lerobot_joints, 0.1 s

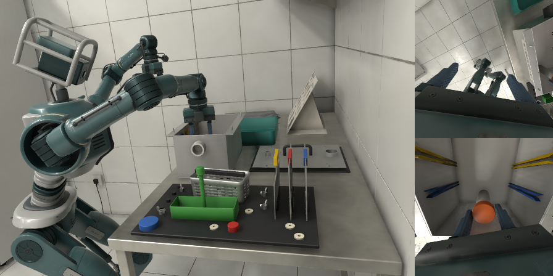R joints 116 12 -107 79 -63 85 -22, 487 -22 141, 0 0 -100, 99 -10 0, 50. L joints 158 64 -119 106 -54 114 -108, 327 330 302, 0 0 -100, 49 -87 0, 110. Torso joints 264. Base. Camera 406 -1139 464, 9 96 -27, 99 -12 -10
{"right_j1.pos": 115.8, "right_j2.pos": 12.5, "right_j3.pos": -106.8, "right_j4.pos": 79.3, "right_j5.pos": -63.4, "right_j6.pos": 84.9, "right_j7.pos": -22.2, "right_grip.pos": 45, "left_j1.pos": 157.8, "left_j2.pos": 63.7, "left_j3.pos": -119.3, "left_j4.pos": 105.6, "left_j5.pos": -53.5, "left_j6.pos": 114.0, "left_j7.pos": -108.2, "left_grip.pos": 100, "t1.pos": 263.7, "forward.pos": 0.0, "left.pos": 0.0, "turn_left.pos": 0.0}

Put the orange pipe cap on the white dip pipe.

{"right_j1.pos": 115.7, "right_j2.pos": 12.5, "right_j3.pos": -106.9, "right_j4.pos": 79.4, "right_j5.pos": -63.4, "right_j6.pos": 84.8, "right_j7.pos": -22.2, "right_grip.pos": 51, "left_j1.pos": 157.8, "left_j2.pos": 63.7, "left_j3.pos": -119.3, "left_j4.pos": 105.5, "left_j5.pos": -53.5, "left_j6.pos": 114.0, "left_j7.pos": -108.2, "left_grip.pos": 100, "t1.pos": 263.6, "forward.pos": 0.1, "left.pos": -0.1, "turn_left.pos": 0.0}
